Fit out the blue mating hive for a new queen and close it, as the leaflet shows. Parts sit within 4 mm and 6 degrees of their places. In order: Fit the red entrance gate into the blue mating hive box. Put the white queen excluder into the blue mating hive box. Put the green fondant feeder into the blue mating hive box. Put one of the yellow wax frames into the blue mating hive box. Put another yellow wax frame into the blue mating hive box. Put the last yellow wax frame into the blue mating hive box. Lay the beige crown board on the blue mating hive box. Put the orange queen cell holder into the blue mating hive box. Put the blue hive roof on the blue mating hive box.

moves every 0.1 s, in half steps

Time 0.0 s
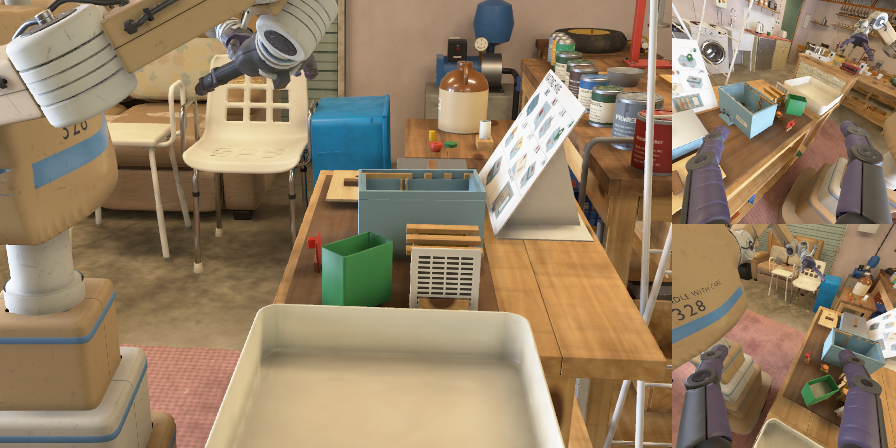C521 R471554519474544586594493532126t500426646i500574647e435536439 L463574665551529419424471442126t500575646i500426647e382525694

R497502497 L497500497t500499500i500501500
Lt500488500i500512500
L497496497t500488500i500512500
Lt500490500i500511500
R496502499 Lt500493500i500511500
Lt500494500i500511500
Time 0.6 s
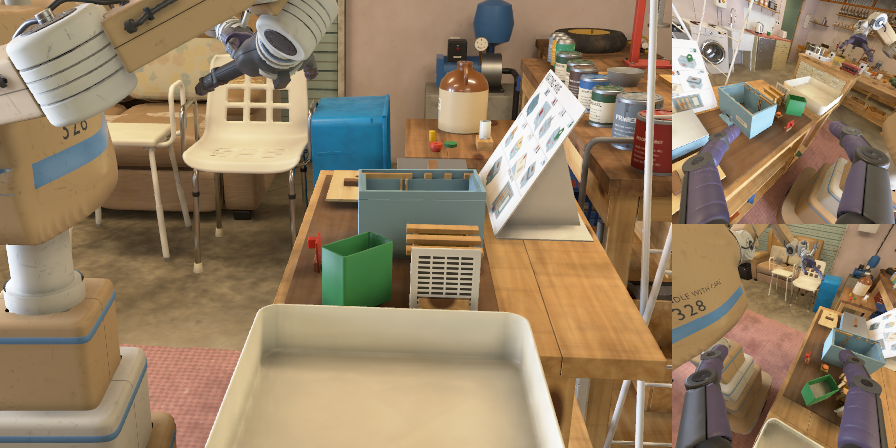C521 R471554519474544586594493532126t500426646i500574647e435536439 L463573665551529419424471442102t500560647i500441647e382525694

L498500499t500495500i500511500
Lt500494500i500511500
Lt500493500i500511500
R497494497e508494509 L497494497t500492500i500511500e500492500
R497480497e518488519 L497478497t500492500i500512500e500476500
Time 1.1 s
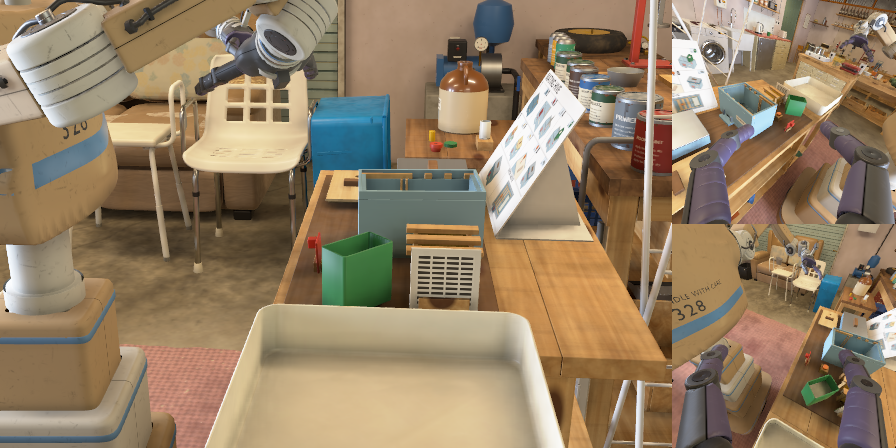C521 R471553519474544586594493532126t500426646i500574647e435536439 L463573666551529419424471442074t500550647i500458647e382525694

R496464499e524476524 L497462497t500492500i500512500e500462500
R496460499e517464521 L497458497t500492500i500512500e500454500
R496466499e508460512 L497464497t500493500i500513500e503460500
R496478499e502468507 L497476497t500489500i500506500e503474500
Lt500488500i500506500
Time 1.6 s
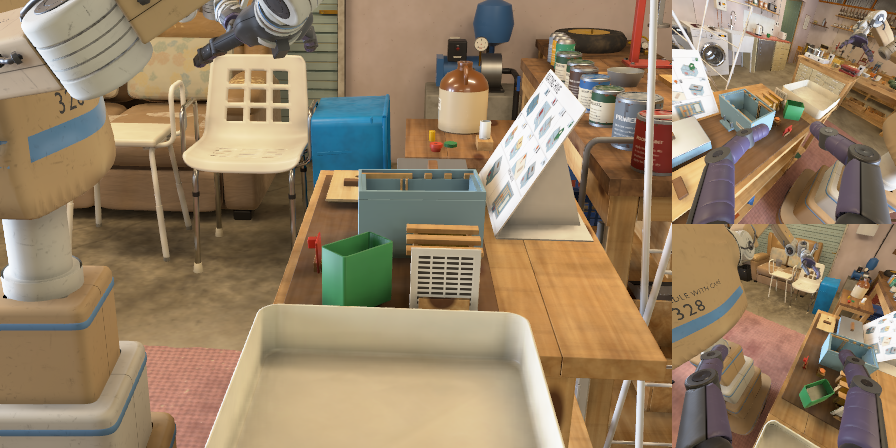C521 R471544519474544586594492532126t500426646i500574647e438530442 L463564666551529419424471442044t500537647i500475647e382516694

Lt500487500
Lt500497499i500506499
Lt500492497i500514495
Lt500496499i500503499
R496504499500500497500 Lt500492499i500507498
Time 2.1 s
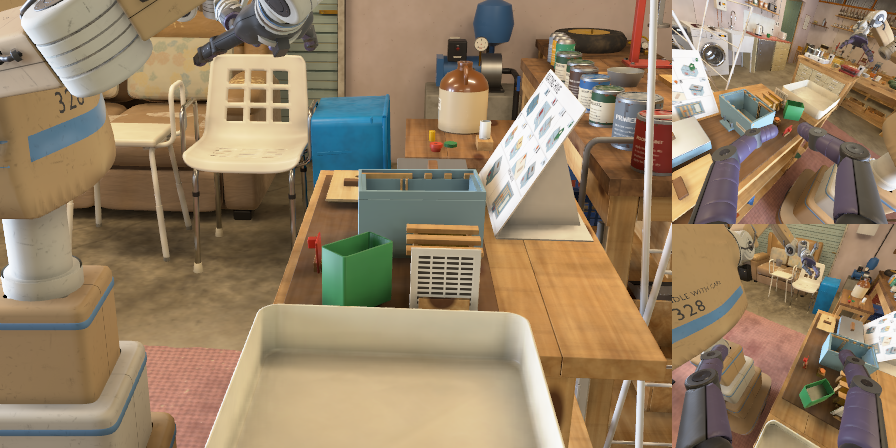C521 R471544519474544586594493532126t500426646i500574647e438529442 L463564666551529419424471442020t500523645i500486644e382516694

R499512502499496489500 Lt500499501i500492502
R505524509496490476500 Lt500501501i500493502
R513540516493484458500
R518554522491476441500
R526566526489466424500
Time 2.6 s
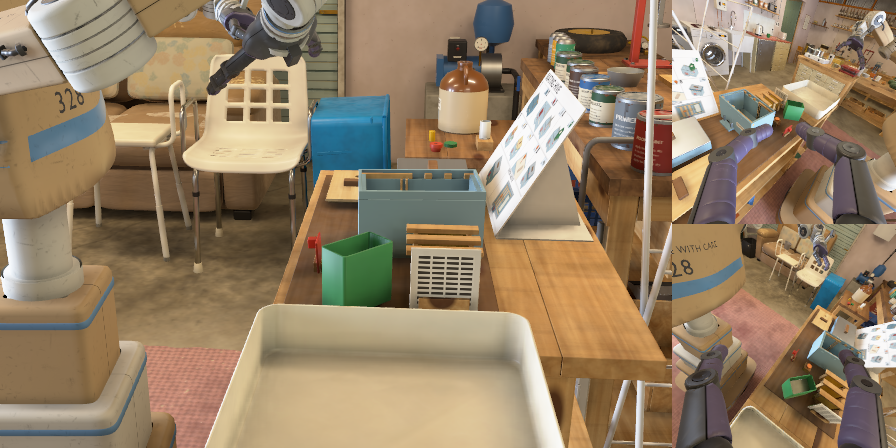C521 R474552522478554581585469543126t500426646i500574647e439529444 L463564666551529419424471442026t500522646i500479647e382516694

R532574528485456413500
R536578529481446405500
R539578528479438401500
R539574528476430399500
R537570527475426400500
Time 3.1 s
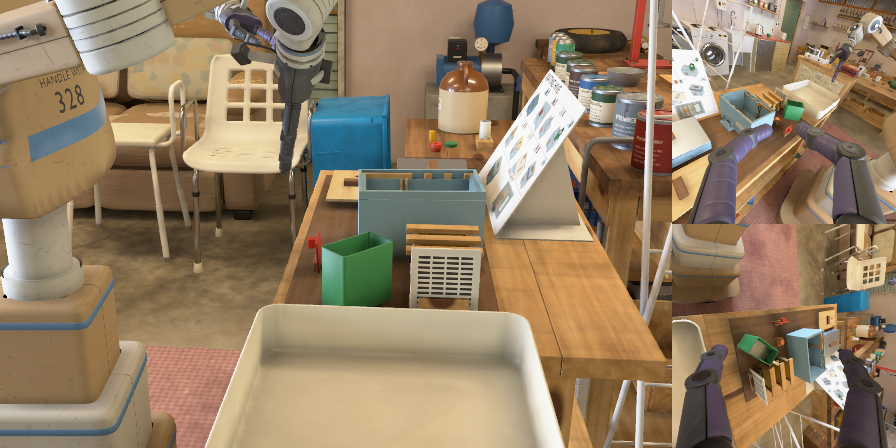C521 R485571529496576565510436576126t500426646i500574647e443526450 L463564666551529419424471442026t500522646i500479647e382516694

R534564528473424406500e510480529
R530554524472428416500e509478527
R527544521473432425500e509482527
R521538519475438432500e507488523
R514530514480450445500e505490519
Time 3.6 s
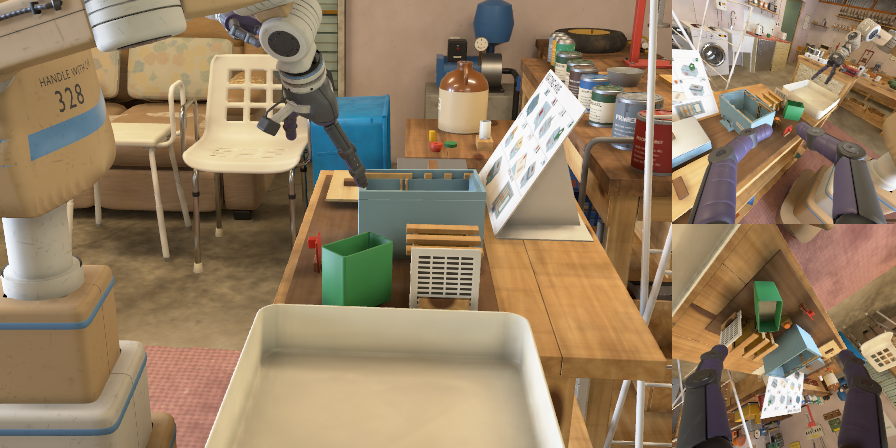C521 R493584535516584551432472567126t500426646i500574647e445523457 L463564666551529419424471442026t500522646i500479647e382515694

R508522512483460458500
R505514507488472473500
R502508501493486487500
hold
hold
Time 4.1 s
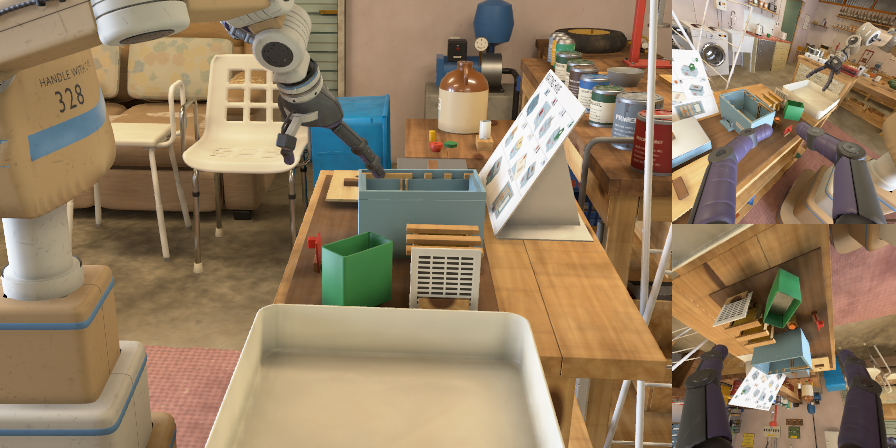C521 R495588538526584547412500548126t500426646i500574647e446522459 L463564666551529419424471442026t500522646i500479647e382515694

hold
hold
R497502497
R495502496
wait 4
L500502497497498503500
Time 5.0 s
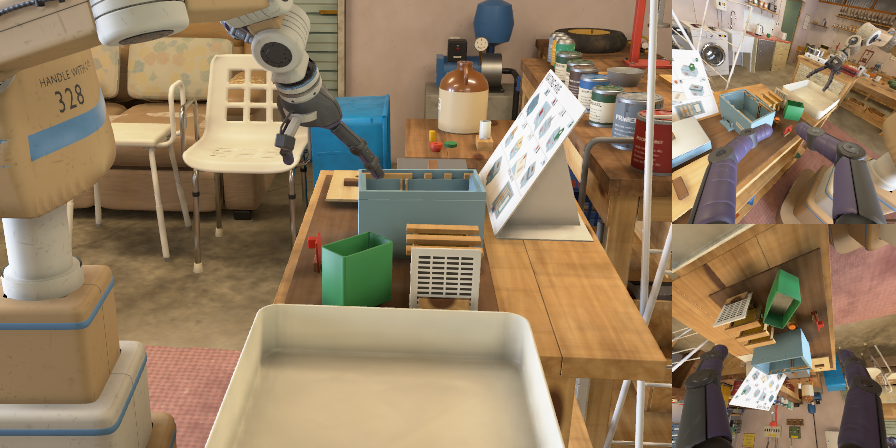C521 R495588537526584547412500548126t500426646i500574647e446522459 L463564666551529419424471442026t500522646i500479647e382515694

L503506497491494508500
L507510495483490515500
L509514492475486521500
L513518490469484529500e494532511
L517524485460480537500e492542514
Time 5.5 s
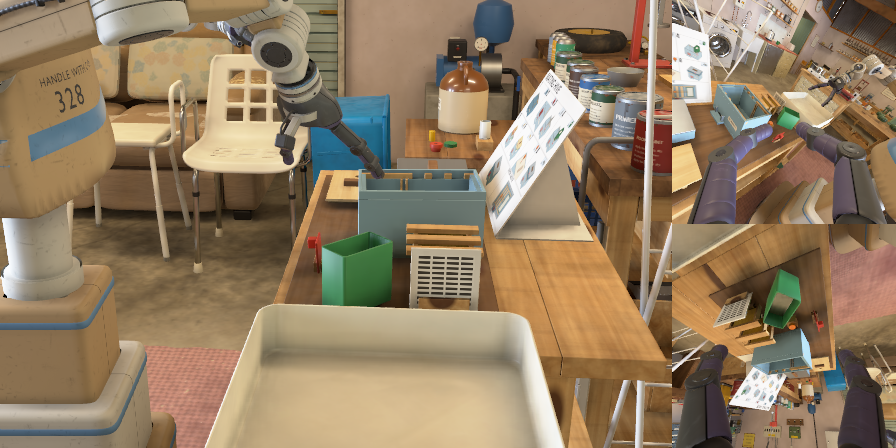C521 R495588537526584547412500548126t500426646i500574647e446522459 L467567664555522419438446443027t500522646i500479647e381520696

L522526479453480542500e499548514
L525532472447480550500e503552512
L530536463444482557500e506558512
L534538448437484565500e514562511
L537538432434488570500e523562506
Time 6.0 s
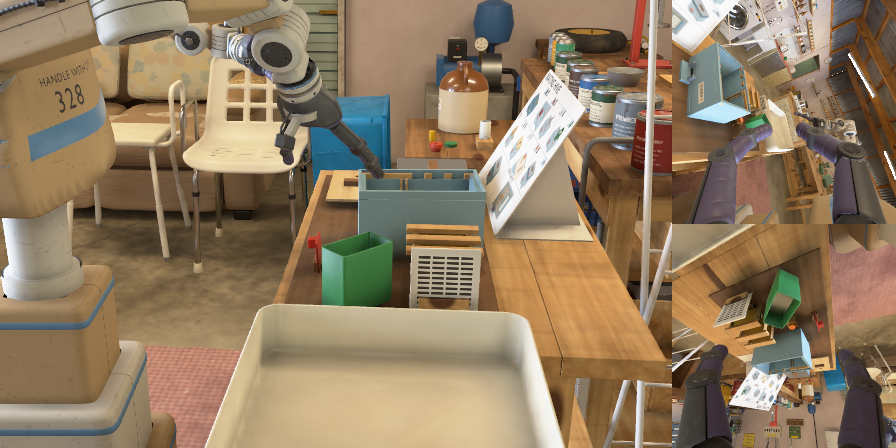C521 R495588537526584547412500548126t500426646i500574647e446522459 L474574657559511420478407471027t500522646i500479647e382535699

L539540416430492577500e533566503
L538538398430498585500e541568500
L535534379433504590500e551566494
L525528364439510595500e561558488
L514522348446516600500e575548480
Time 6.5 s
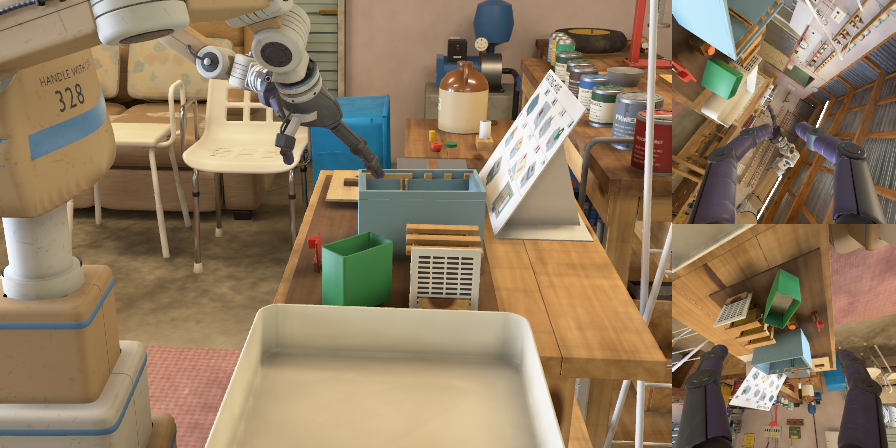C521 R495588537526584547412500548126t500426646i500574647e446522459 L484583626552505415557424531027t500522646i500479647e394552698

L503518336454520602500e585540473
L489516328466522603500e594530465
L471514331482522603500e597514459
L452514336494522603500e603494452
L439516352509520597500e599482446
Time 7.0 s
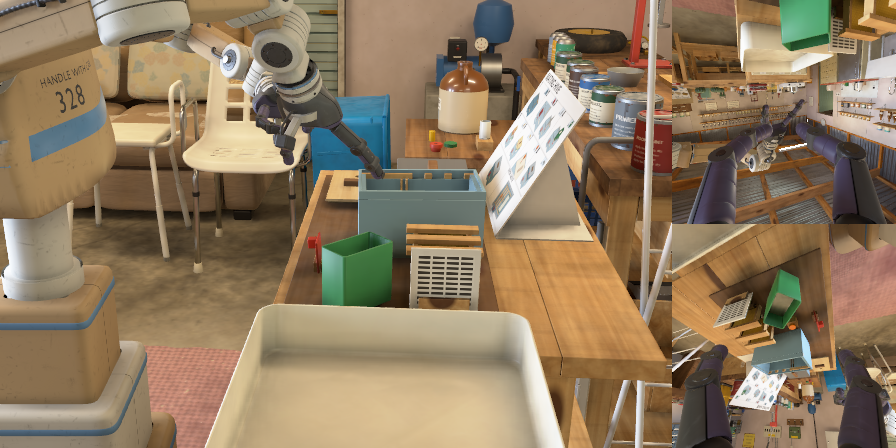C521 R495588537526584547412500548126t500426646i500574647e446522459 L478588583524520405596507526027t500522646i500479647e417559689

L429522368522514592500e601464438
L426530394535506582500e592454433
L425540417545496572500e587438426
L434544447552488560500e578430422
L446548475558478546500e565420422
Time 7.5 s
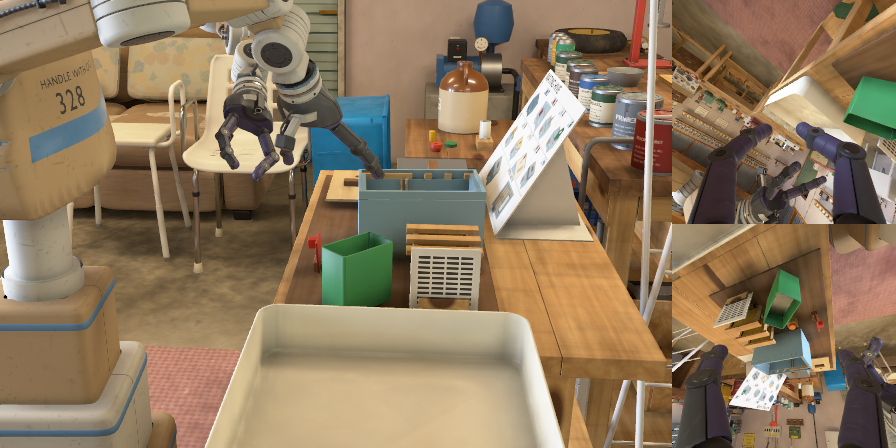C521 R495588537526584548412500548126t500426646i500574647e446522459 L460598562501558419574554539027t500522646i500479647e440547672

L463546498559470535500e552412419
L481542518558464521500e540410414
L497538533554460510500e527416422
L512526546550456499500e516416423
L526512551543456488500e506418428
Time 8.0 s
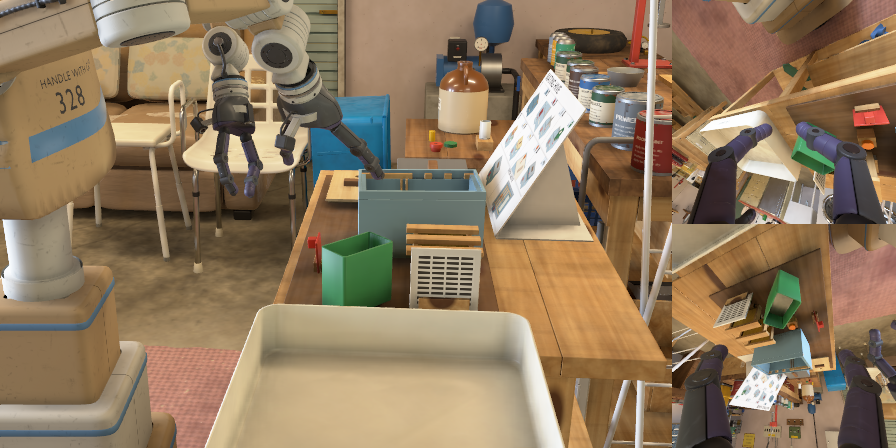C521 R495588537526584548412500548126t500426646i500574647e446522459 L459608570514589456547533582027t500522646i500479647e449527653

L534500553535458482500e498424432
L539490554530460478500e491430434
L540482550523464475500e487438443
L539478544518468474500e486448448
L535474536513472474500e485456455
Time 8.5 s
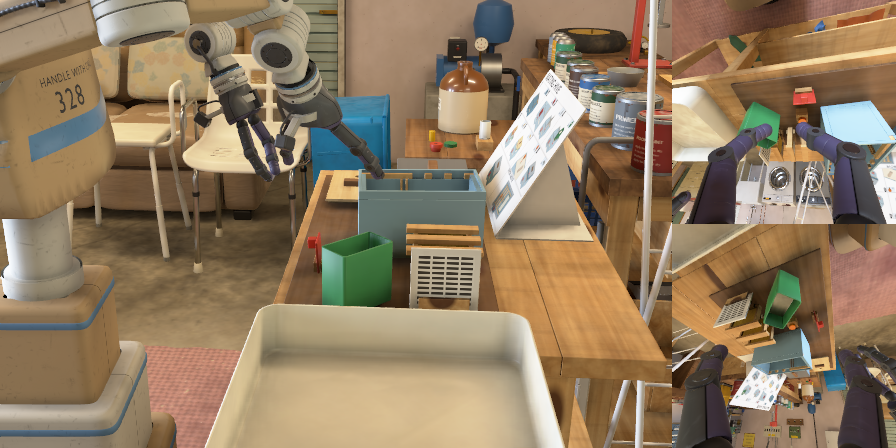C521 R495588537526584548412500548126t500426646i500574647e446522459 L471603584543589485521507598027t500522646i500479647e447511638

L529474531510478478500e484464462
L524478524508482481500e487470472
L518482519504486485500e489478478
L510488510502492491500
hold
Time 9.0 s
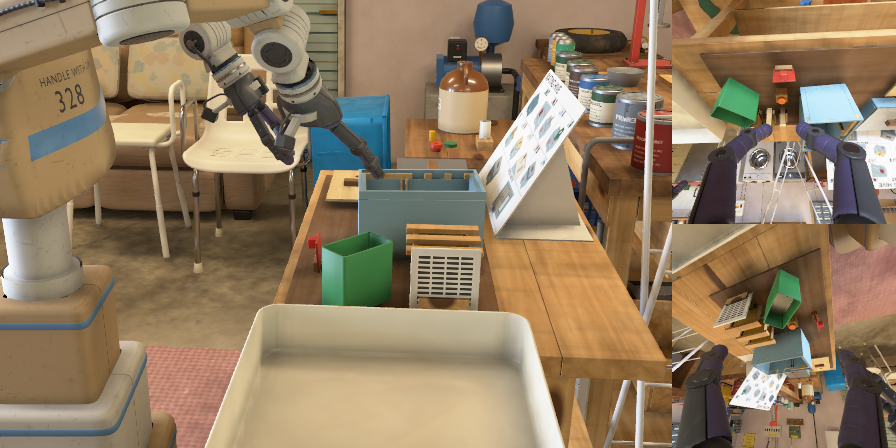C521 R495588537526584548412500548126t500426646i500574647e446522459 L476598589555583494510500600027t500522646i500479647e445504630

hold
L497502503501500498500
hold
L497506500
L496526499
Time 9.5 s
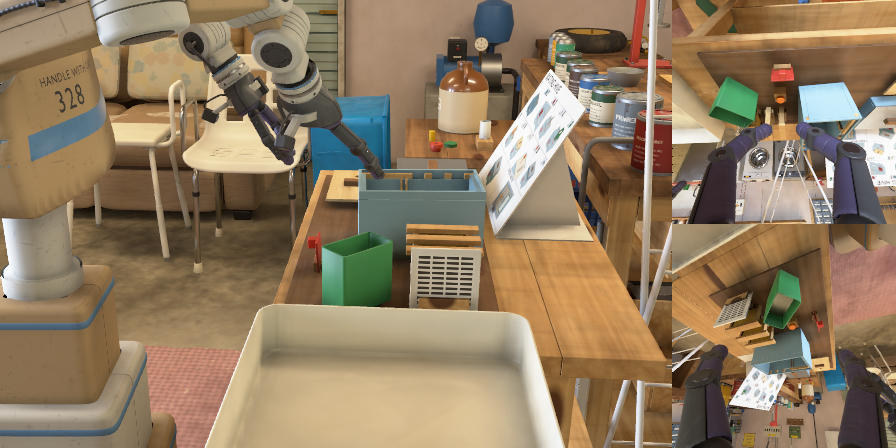C521 R495588537526584548412500548126t500426646i500574647e446522459 L477599589556583495509500600027t500522646i500479647e445504630

L494550501
L493576502
L495594503
L499600502e532580477
L502592501e524574486
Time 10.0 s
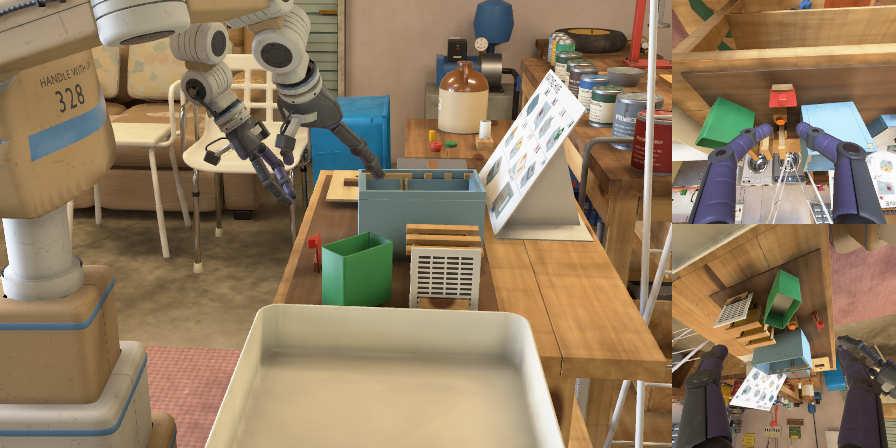C521 R495588537526584548412500548126t500426646i500574647e446522459 L476620589555583495509499600027t500522646i500479647e452519624

L507570501e519568505
L510544500e514556521
L507522501e508532519
L502508501498500499500e501506511
Le499496507
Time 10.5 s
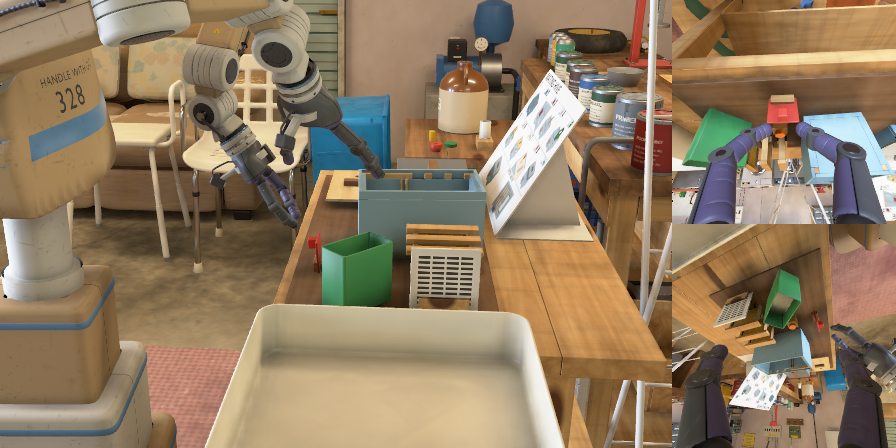C521 R495588537526584548412500548126t500426646i500574647e446522459 L478628589556583495509500600027t500522646i500479647e455531626

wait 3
L496502502
L494502501
L494502501
hold
hold
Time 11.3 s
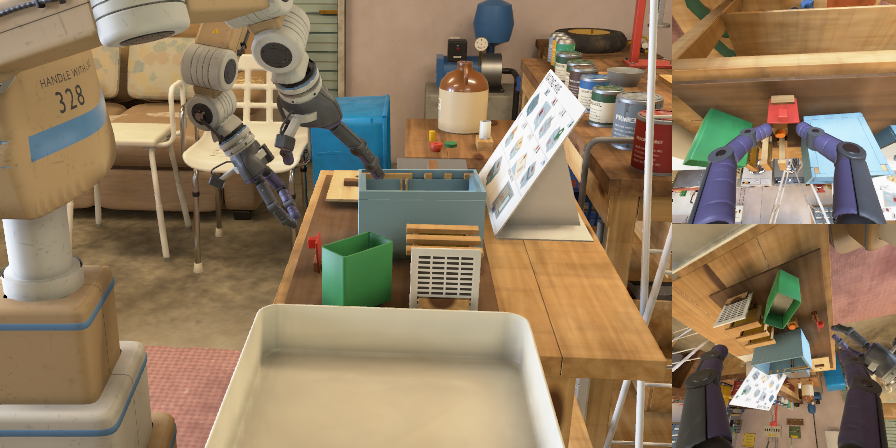C521 R495588537526584548412500548126t500426646i500574647e446522459 L478628589556583495509500600027t500522646i500479647e455531625

L511518499
L522534495e507540521
L527542496e507554529
L524538499
L521534499
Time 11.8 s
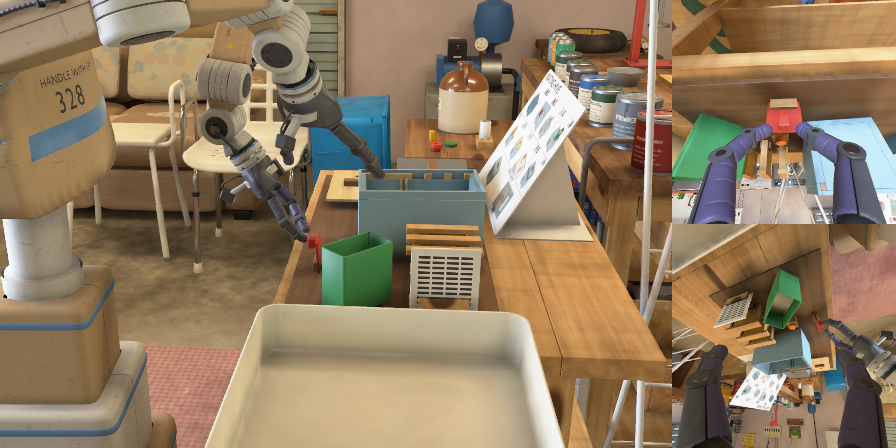C521 R495588537526584548412500548126t500426646i500574647e446522459 L483635588556583495509500600027t500522646i500479647e456540629

L514528498
L507516498
hold
L499502502500500500500
hold
Lt500495500i500505500
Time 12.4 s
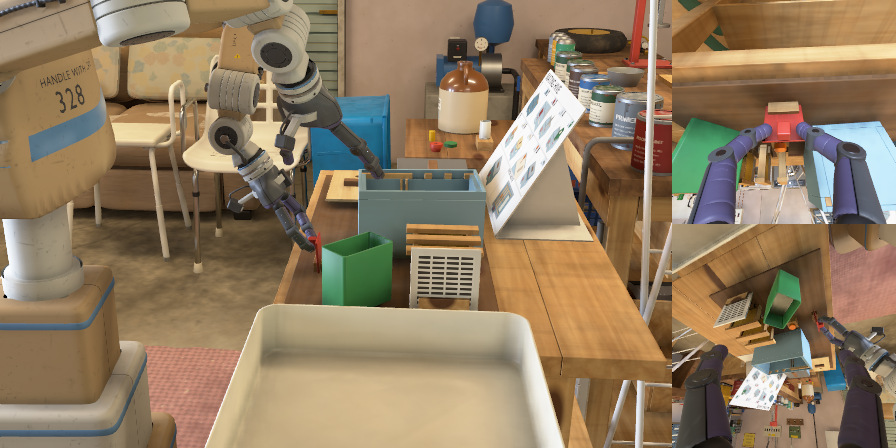C521 R495588537526584548412500548126t500426646i500574647e446522459 L486638588556583495509500600027t500522646i500479647e456543630

L497500500
Lt500495500i500505500
Lt500495500i500505500
Lt500496500i500505500
Lt500495500i500505500
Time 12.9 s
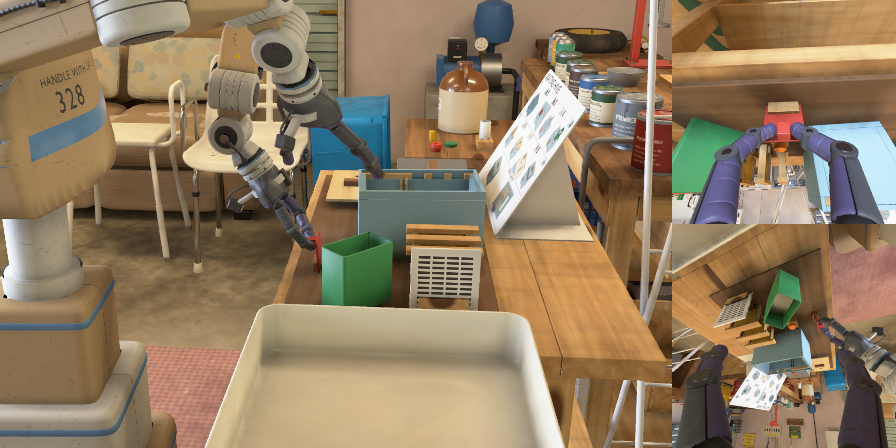C521 R495588537526584548412500548126t500426646i500574647e446522459 L486638588556583495509500600013t500515646i500485647e456543630

Lt500496498i500507497
Lt500489494i500518491
Lt500481490i500529484
Lt500480490i500530484
L497498500i500529484
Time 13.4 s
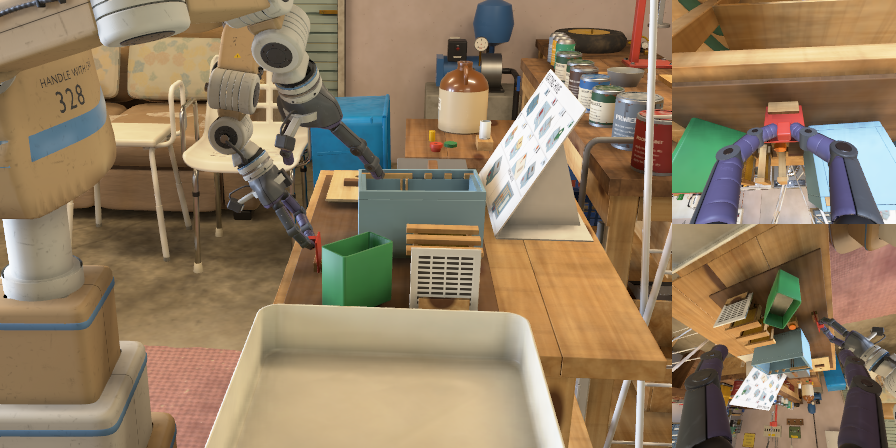C521 R495588537526584548412500548126t500426646i500574647e446522459 L486638588556583495509500600009t500514645i500487646e456543630

L497476500
L497448500
L499418502
L499402502e487412510
L497396500
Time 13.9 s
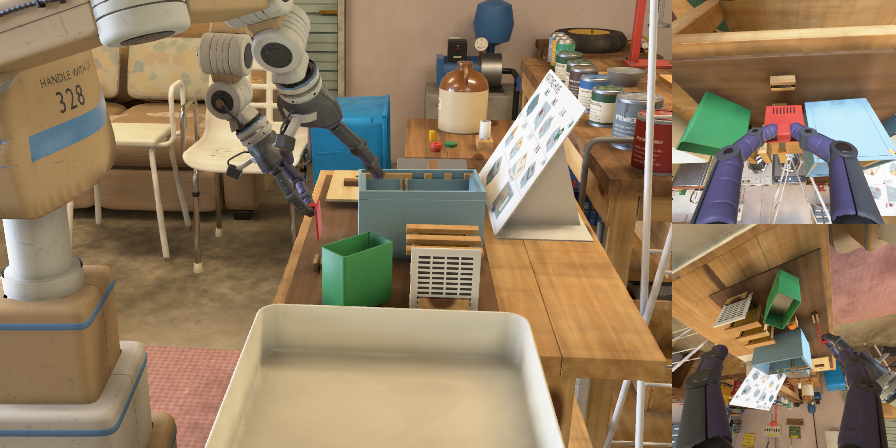C521 R495588537526584548412500548126t500426646i500574647e446522459 L486620588556583495510500600009t500513645i500487646e455531632

L497400500
L498420499
L500444500
L499472502
L497490500
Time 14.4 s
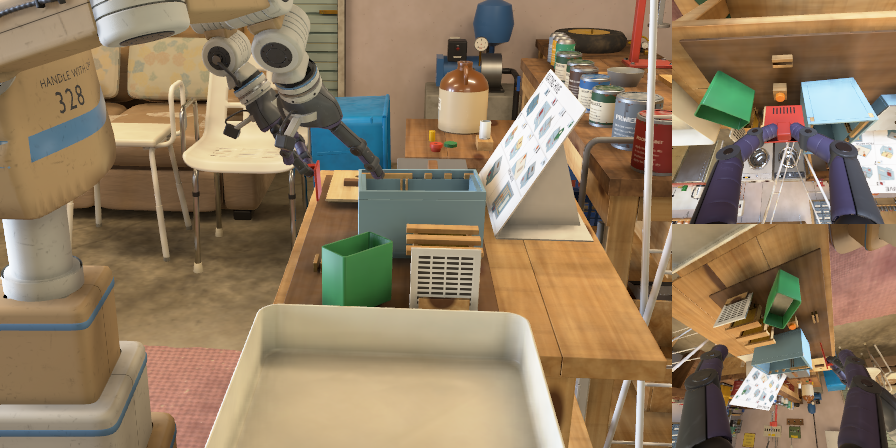C521 R495588537526584548412500548126t500426646i500574647e446522459 L486605588556583495509500600009t500513645i500487646e451517634

hold
hold
B500500499
B500503492
B501508480
B502514464
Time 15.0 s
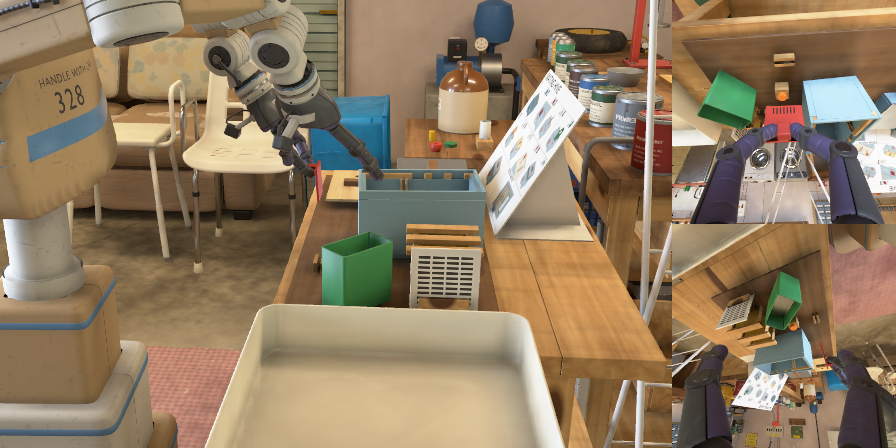C521 R494588535527584547413500550126t500426646i500574647e443522458 L486604586556583494512500599009t500513645i500487646e453517633

B502519450
B503523439
B504526431
B504528425
B504530422
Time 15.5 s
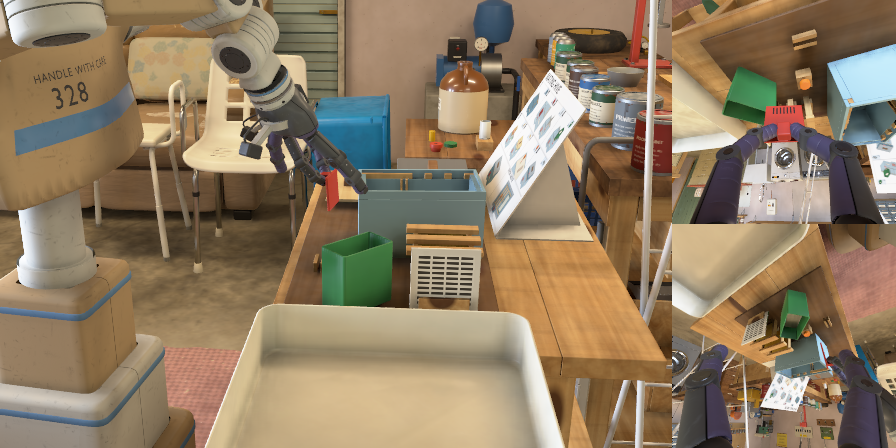C521 R490588522536584540426500568126t500426646i500574647e423522458 L493605574553583482533500594009t500513645i500487646e470517627

B504529423
B504527428
B503523439
B503520449
B502514464
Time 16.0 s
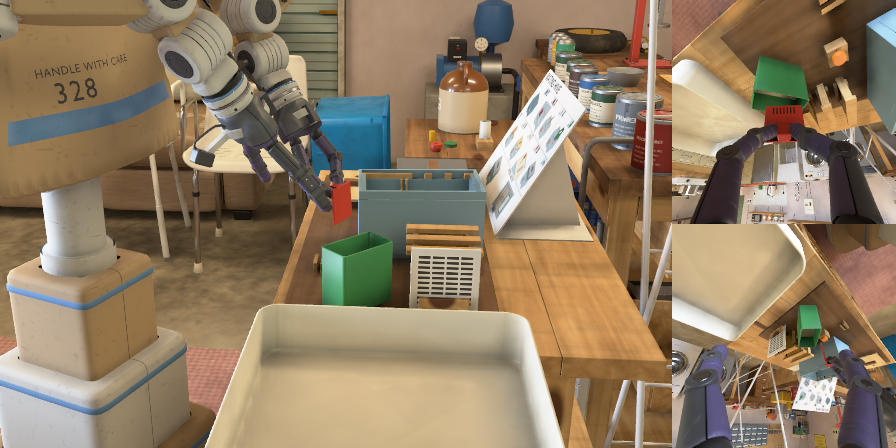C521 R481588509545584530444500583126t500426646i500574647e401522462 L496605559547583470554500584009t500513645i500487646e486517616

B501508478
hold
hold
hold
hold
